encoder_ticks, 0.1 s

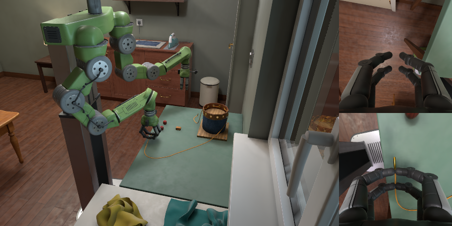R joints -47 -50 68 84 46 -129 102, 261 0 817, 0 0 -100, 99 -14 0, 0, tips 18 -8 130, 18 7 131, -18 6 131, -18 -7 131. L joints 48 2 64 42 52 -137 94, 400 550 891, 0 0 -100, 0 -100 0, 14, tips 19 15 146, 18 -15 147, -18 -16 146, -18 16 147. Torso joints 706. Base. Camera 529 -1157 1638, -12 86 -49, 99 14 0
1508,1485,2827,3002,2577,580,3210,0,18,-8,130,18,7,131,-18,6,131,-18,-7,131,2591,2068,2773,2523,2634,492,3116,14,19,15,146,18,-15,147,-18,-16,146,-18,16,147,706,0,0,2048

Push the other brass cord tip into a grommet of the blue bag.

1508,1469,2860,3002,2597,548,3230,0,18,-1,125,18,-4,124,-18,-7,123,-18,5,124,2591,2068,2773,2523,2634,492,3115,14,19,15,147,18,-15,147,-18,-16,146,-18,16,147,706,0,0,2048
